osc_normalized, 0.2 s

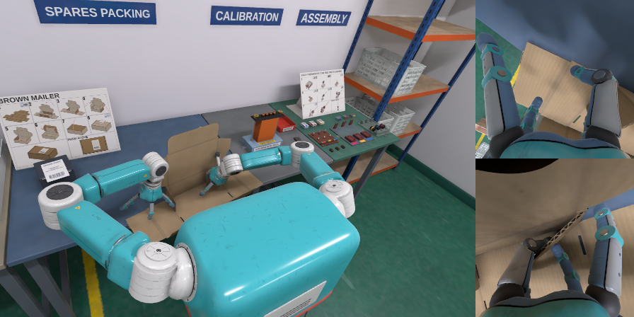R 514 -84 807, 51 14 -85, -66 -56 -49, 0, tips 0 -10 124, 76 0 122, 0 1 120, -76 0 122. L 442 208 834, 1 17 -99, 99 -14 -1, 66, tips 0 40 123, 93 0 111, 0 -40 123, -91 0 113. Base. Camera -255 329 1663, 64 -45 -63, -48 -87 14

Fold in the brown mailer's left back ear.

[0.000, 0.000, 0.000, 0.000, 0.000, 0.000, 1.00, 0.000, 0.000, 0.000, 0.000, 0.000, 0.000, 0.000, 0.000, 0.000, 0.000, 0.000, 0.000, -0.031, -0.117, -0.046, 0.010, 0.027, -0.177, -0.05, 0.000, 0.000, 0.000, 0.000, 0.000, 0.000, 0.000, 0.000, 0.000, 0.000, 0.000, 0.000, 0.000, 0.000, 0.000]
